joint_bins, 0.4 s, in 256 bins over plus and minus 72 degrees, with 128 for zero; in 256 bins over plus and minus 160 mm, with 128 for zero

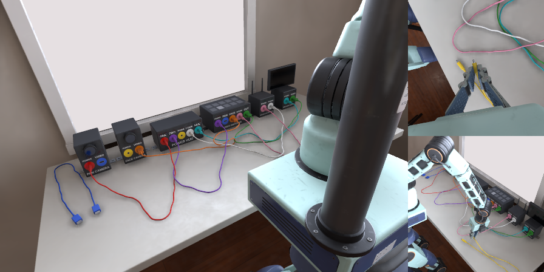R joints 73 41 20 113 -4 39 -133, 289 -302 837, 5 26 -97, 98 -17 0, 10. Torso joints 367. Base. Camera -208 390 1303, 79 -36 -50, -46 -88 -10

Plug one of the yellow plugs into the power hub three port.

129 125 129 128 130 131 129 0 128 128 128 128
